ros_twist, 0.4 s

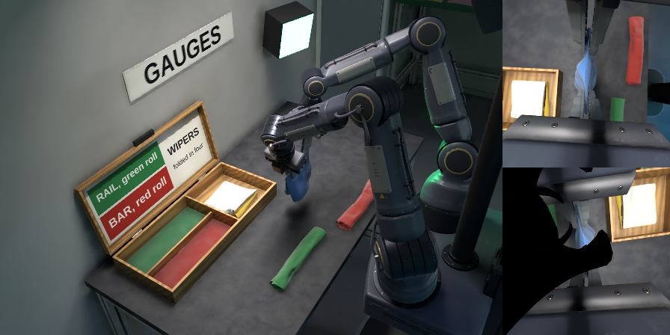R 473 -68 218, 7 14 -99, 100 -5 6, 6. L 472 10 186, 6 -40 -91, -100 2 -8, 7. Base. Camera -96 942 1068, 48 -63 -62, -82 -56 -7

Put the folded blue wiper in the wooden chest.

right_twist: {linear: {x: 0.000, y: 0.000, z: 0.000}, angular: {x: 0.00, y: 0.00, z: 0.00}}
right_gripper: {position: 0.007}
left_twist: {linear: {x: 0.000, y: 0.003, z: 0.011}, angular: {x: 0.12, y: 0.00, z: 0.00}}
left_gripper: {position: 0.007}
cmd_vel: {linear: {x: 0.000, y: 0.000}, angular: {z: 0.000}}
